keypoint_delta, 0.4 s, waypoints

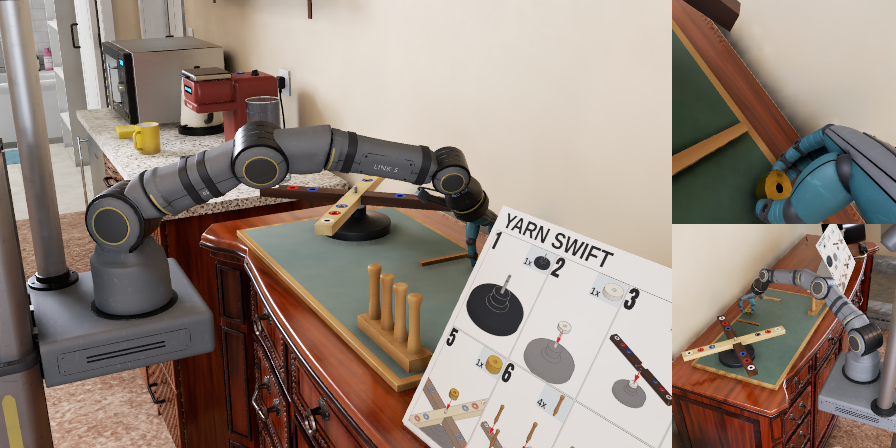R 262 532 1316, 0 100 1, 82 0 57, 26, tips 13 18 104, 18 56 105, 3 57 106. Base. Camera 565, -1 33 94, 100 2 0

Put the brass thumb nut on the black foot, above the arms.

R480460510517500503483500497t500512498i499492498m500495498 B500500500
